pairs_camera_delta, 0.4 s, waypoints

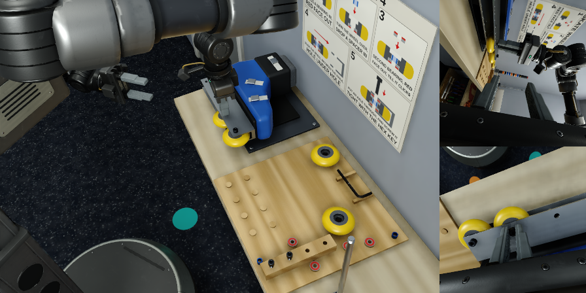R 12 -101 1127, 13 66 74, -26 -70 67, 12. L -203 -156 1145, 91 22 -35, -13 -65 -75, 46. Camera 1605, -13 -66 -74

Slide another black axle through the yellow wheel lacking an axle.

R: position x=+1 y=+1 z=+2 rotation rx=+6.3 ry=+32.6 rz=+36.8 grip=-12 | L: position x=+0 y=+0 z=+0
